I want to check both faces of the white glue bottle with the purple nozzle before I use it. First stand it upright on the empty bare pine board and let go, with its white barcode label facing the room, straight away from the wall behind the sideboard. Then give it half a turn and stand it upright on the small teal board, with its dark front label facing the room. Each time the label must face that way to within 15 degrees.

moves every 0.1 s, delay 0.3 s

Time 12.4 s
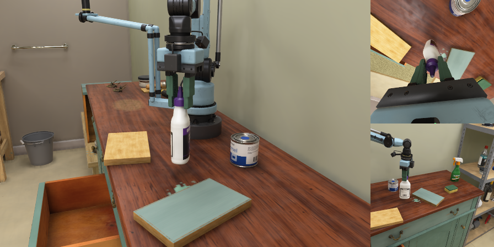C518 R498551438500600500589500455030

R463496535500486500500
R461497537500485500500
R460499538500485501500
R459500538501486501500
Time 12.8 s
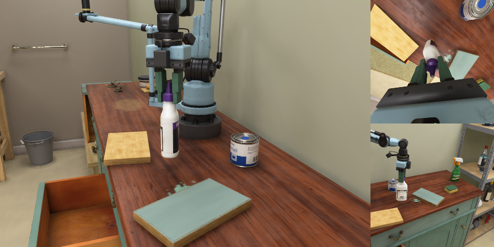C518 R489549446500600500593500464030

R460501538501486501500
R462504536500486501500
R469509529500488501500
R477513521501492500500
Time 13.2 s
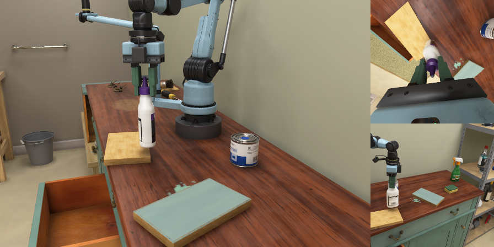C518 R473549462500600500599500484030

R487512511501496500500
R494509505
hold
R500501500
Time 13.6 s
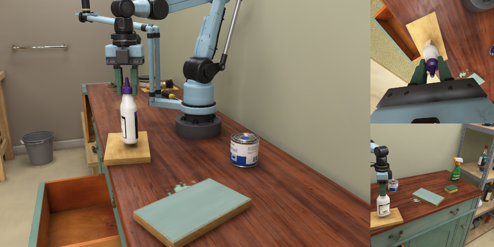C518 R460553474500600500600500500030

hold
hold
R500500500500500500520
hold
hold
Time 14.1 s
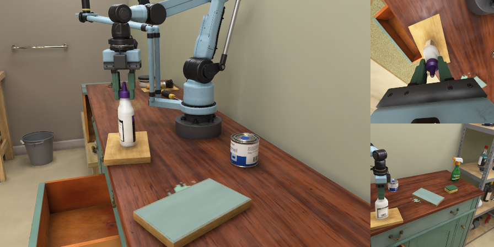C518 R459555475500600500600500502030

hold
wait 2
R500495500500498500540
R500486500500496500540
R500474500500493500530
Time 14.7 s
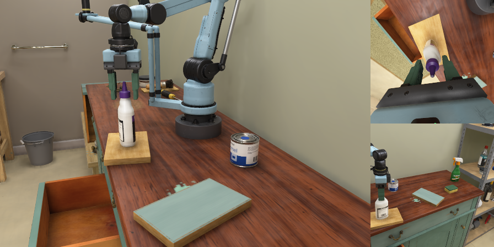C518 R459555475500600500600500502050

R500463500500491500500
R500461500500490500500
R500467500500492500500
R500479500500495500500
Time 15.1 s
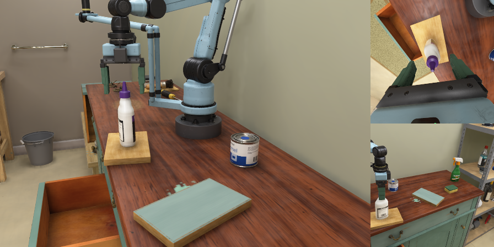C518 R458549475500600500600500507090

R500491500
R500498500500499500500
hold
hold
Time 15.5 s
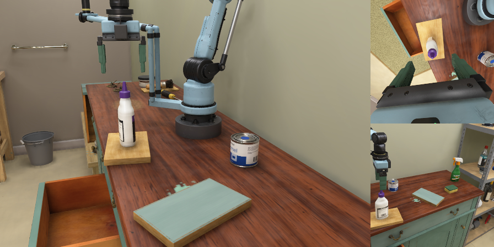C518 R459536475500600500598500518094

R500508500
R500516500500500500494
R500525500
R500531500
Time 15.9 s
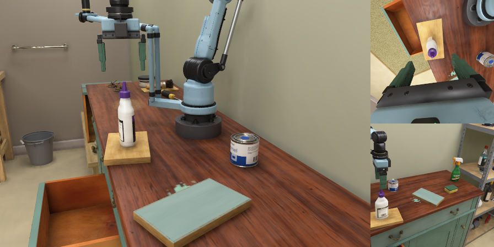C518 R459535475500600500598500519094

R500533500500500500494
R500529500
R500521500500500500494
R500512500
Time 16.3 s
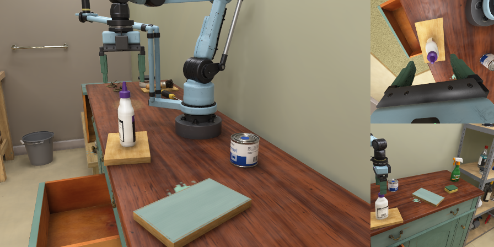C518 R459545475500600500598500519088

R500506500500500500494
hold
R500500499500500500494
hold
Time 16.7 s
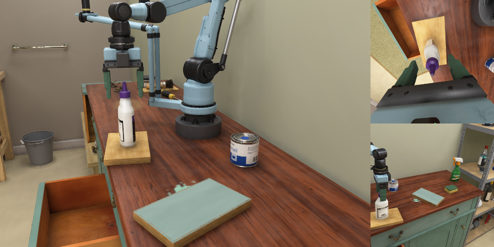C518 R459554475500600500598500519076

R500500500500500500494
hold
R500500500500500500494
hold
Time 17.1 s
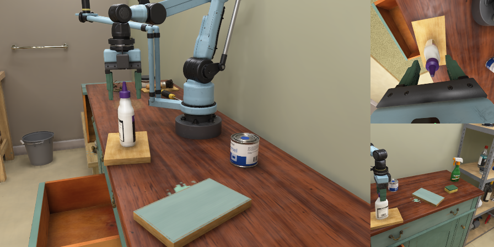C518 R459555475500600500598500519064

R500500500500500500494
hold
R500500500500500500494
hold
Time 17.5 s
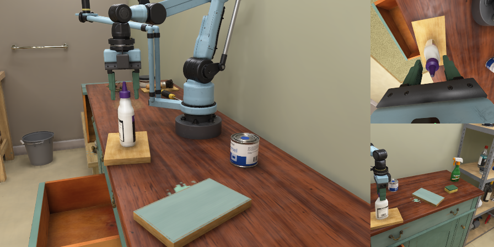C518 R459555475500600500598500519052

R500500500500500500494
hold
R500500500500500500494
hold
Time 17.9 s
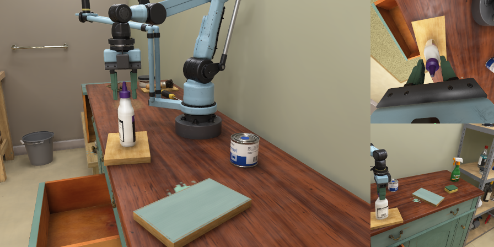C518 R459555475500600500598500519040

R500500500500500500494
hold
hold
R500499500
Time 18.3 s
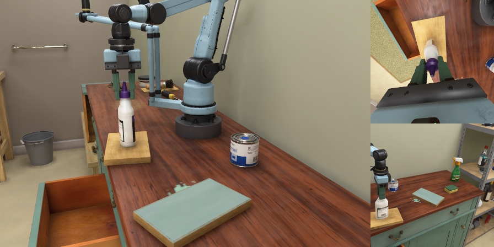C518 R459555475500600500598500519030

R501494499500500500494
R502489498
R504487493500502500500
R506489489500504500500
R504493492500504500500
R501497497
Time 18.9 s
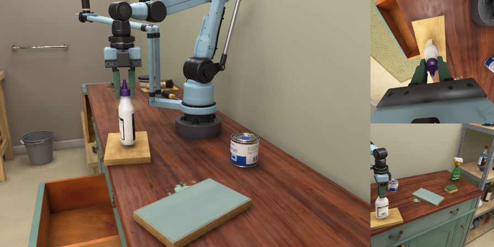C518 R459553475500600500598500519028

hold
hold
R504499494500503500500
R508498487500508500500
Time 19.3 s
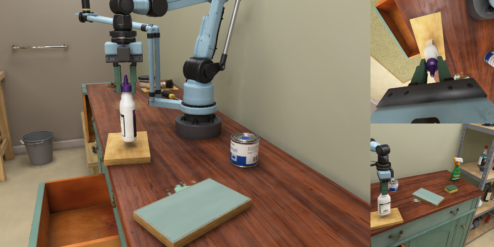C518 R460550472500600500599500515028

R513497478500519500500
R516497472499530500500
R518498468499537500500
R519499467500539500500
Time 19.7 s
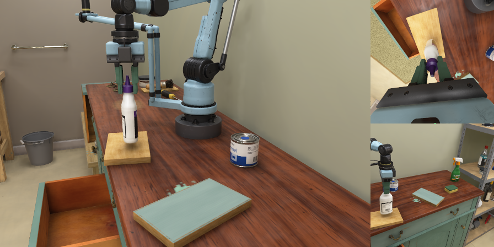C518 R463550468500600501600500506028

R519499467500540499500
R519499467499541499500
R520499466499541500500
R520499466500541500500
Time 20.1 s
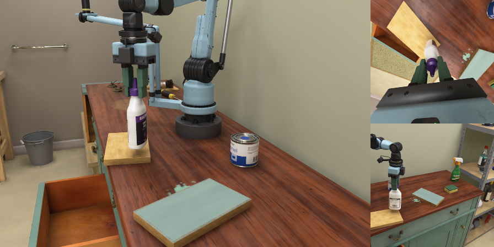C518 R470549455499600501590501456028

R519499466500541500500
R519500467500540500500
R519500467499540500500
R519499467499540500500
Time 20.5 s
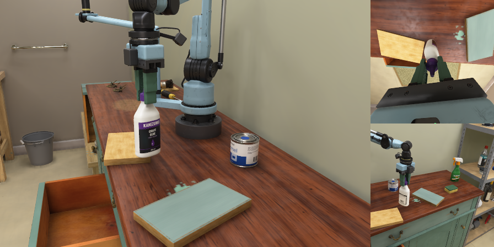C518 R478549441500600500550501413028

R519499467500541500500
R519499467500541499500
R519499466499541500500
R519499466499540500500
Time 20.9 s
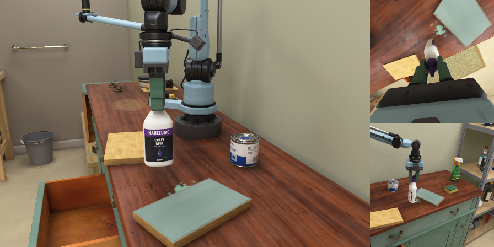C518 R487549426500600500494500400028

R520500467500540500500
R520501467500540500500
R519502467500540500500
R518504467499539500500
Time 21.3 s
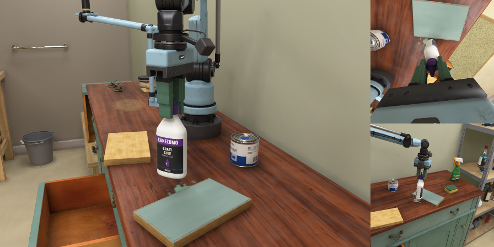C518 R495549412500600500440500420028

R516509472499532500500
R513513479500522500500
R507512488500512500500
R503508495
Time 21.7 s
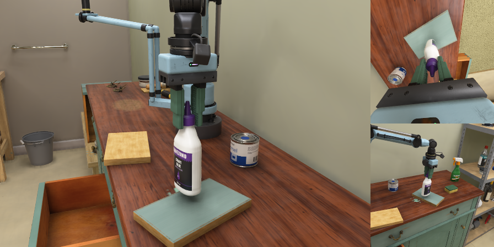C518 R503550398500600500407500464028

R500504498
R500501500
hold
hold
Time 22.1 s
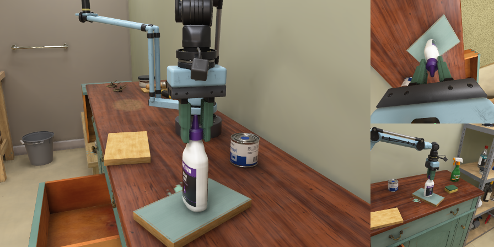C518 R505555394500600500402500479028

R500501500500500500520
hold
hold
hold
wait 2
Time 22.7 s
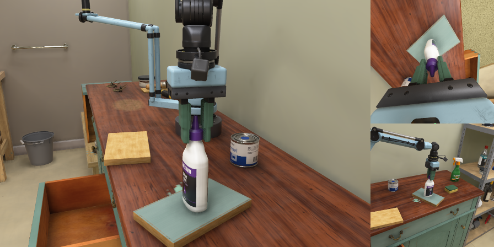C518 R505555394500600500402500479028

R500498500500500500540
R500491500500500500540
R500481500500500500531
R500469500
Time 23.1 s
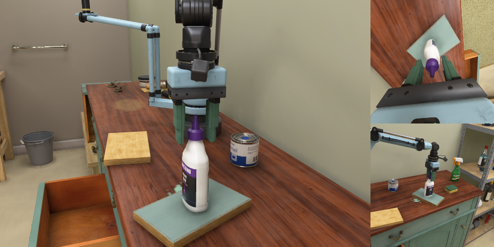C518 R505555394500600500402500479048

R500460500
R500456500
R500457500
R500465500
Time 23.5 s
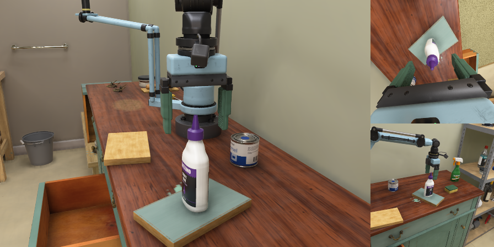C518 R505548394500600500402500479093

R500474501
R500487500
R500496500
hold
